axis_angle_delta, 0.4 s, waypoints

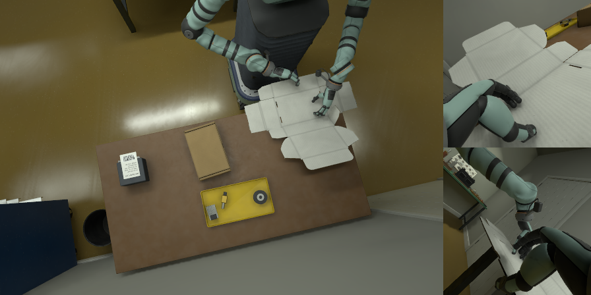R 318 -26 744, 38 49 -78, 48 62 62, 54, tips 14 4 104, 18 71 105, 3 71 105. L 451 54 735, 2 -37 -93, -99 11 -7, 44, tips 15 -12 104, 18 -68 106, 4 -68 105. Base. Camera 706 -438 1975, -13 3 -99, 22 97 0

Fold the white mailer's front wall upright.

right position: 2.8 0.8 3.6; rotation: -0.63 0.56 -0.54 15.2; gripper: 7.2; thumb: -0.2 -0.8 0.0; index: 0.0 1.0 0.0; middle: 0.0 0.9 0.0
left position: 0.0 -0.1 -0.9; rotation: 0.16 -0.82 0.54 0.4; gripper: 4.4; thumb: -0.4 0.1 0.1; middle: 0.0 0.1 0.0
base: 0.0 0.0 0.0
